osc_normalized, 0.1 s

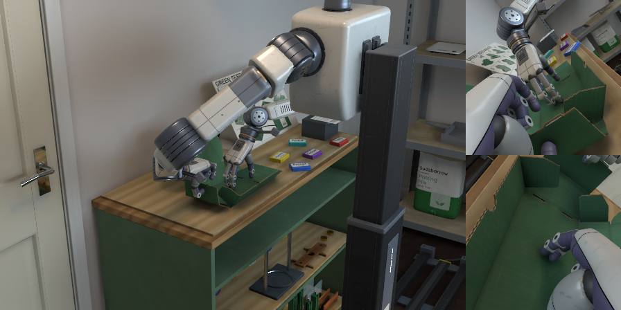R 392 -63 29, -3 -7 -100, 15 99 -7, 85, tips 15 -3 124, 24 97 125, 6 96 124, -10 40 66, -22 39 59. L 383 138 86, 2 -46 -89, -1 89 -46, 26, tips 16 -18 107, 16 -75 108, 6 -44 75, -10 -41 66, -21 -39 60. Base. Camera -677 1542 903, 53 -76 -38, -82 -57 0

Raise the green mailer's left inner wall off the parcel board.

[0.000, 0.000, 0.000, 0.000, 0.000, 0.000, -0.97, 0.000, 0.000, 0.000, 0.000, 0.000, 0.000, 0.000, 0.000, 0.000, 0.000, 0.000, 0.000, 0.000, 0.000, 0.000, 0.002, -0.108, 0.044, 0.000, 0.000, 0.000, 0.45, 0.000, 0.000, 0.000, 0.000, 0.000, 0.000, 0.000, 0.000, 0.000, 0.000, 0.000, 0.000, 0.000, 0.000, 0.000, 0.000, 0.000, 0.000]
